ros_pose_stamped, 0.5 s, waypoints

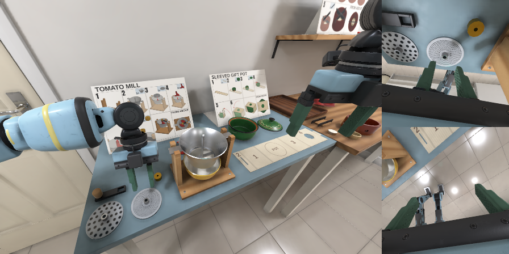R 461 -285 263, 0 0 -100, 0 -100 0, 110. L 452 142 70, -36 -10 -93, 25 -97 0, 38. Head 0 34. Camera 227 0 429, 83 0 -56, 0 -100 0
right_pose: {position: {x: 0.4614, y: -0.2852, z: 0.2629}, orientation: {x: -1.000, y: 0.000, z: -0.001, w: 0.000}}
right_gripper: {position: 0.1100}
left_pose: {position: {x: 0.4524, y: 0.1423, z: 0.0701}, orientation: {x: 0.973, y: 0.124, z: -0.190, w: 0.026}}
left_gripper: {position: 0.0376}
head: {pan: 0.001, tilt: 0.596}

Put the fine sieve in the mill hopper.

right_pose: {position: {x: 0.4615, y: -0.2851, z: 0.2629}, orientation: {x: -1.000, y: 0.000, z: -0.001, w: 0.000}}
left_pose: {position: {x: 0.4327, y: 0.1403, z: 0.0189}, orientation: {x: 0.974, y: 0.123, z: -0.189, w: 0.027}}
head: {pan: 0.003, tilt: 0.594}
